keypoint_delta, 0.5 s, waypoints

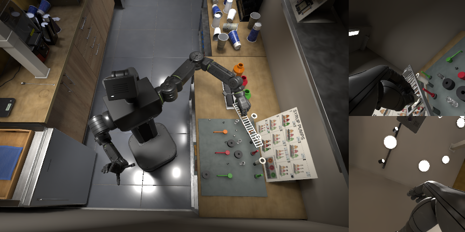R -301 903 96, 24 -57 -79, -26 -82 51, 81, tips 13 -10 103, 18 89 104, 3 90 105, -11 90 102, -24 88 86. L 407 1022 481, 28 91 -32, -22 38 90, 0, tips 13 -36 104, 19 -47 105, 6 -46 105, -9 -36 47, -18 -35 43. Base. Camera 1275, -1 91 42, 100 1 0

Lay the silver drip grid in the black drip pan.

R500500501t500500500i500500500m500500500r500500500 L500500501500500500500500500t506466477i496523487m497522484r500501500l500500500 B502591660
